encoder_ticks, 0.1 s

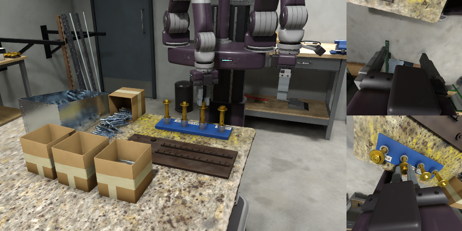R joints -38 33 19 108 -1 19 2, 345 30 128, 1 0 -100, 59 -81 0, 18. L joints 20 20 15 113 0 31 -109, 388 305 215, 0 0 -100, -100 0 0, 94. Torso joints 901. Base. Camera 1328 311 509, -85 -35 -39, -37 93 -2
1620,2425,2267,3279,2039,2264,2073,18,2270,2281,2216,3338,2050,2402,803,94,901,0,0,2048

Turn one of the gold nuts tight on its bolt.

1620,2423,2273,3278,2043,2260,2393,11,2270,2281,2216,3339,2051,2402,803,94,900,0,0,2048
